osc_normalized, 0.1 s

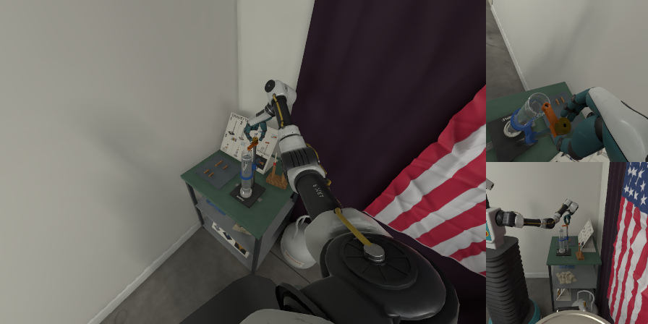R 567 -453 368, 0 0 -100, 62 78 0, 31, tips 15 24 124, 24 69 125, 6 70 125, -10 40 66, -21 39 59. Base. Head -33 42. Camera 63 -52 799, 62 -41 -67, -55 -84 0

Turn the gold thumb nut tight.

[0.005, -0.006, 0.001, -0.002, -0.001, 0.100, 0.35, 0.000, 0.000, 0.000, 0.000, 0.000, 0.000, 0.000, 0.000, 0.000, 0.000, 0.000, 0.000, 0.000, 0.000, 0.000, 0.000, 0.000, 0.000, 0.000, 0.000]
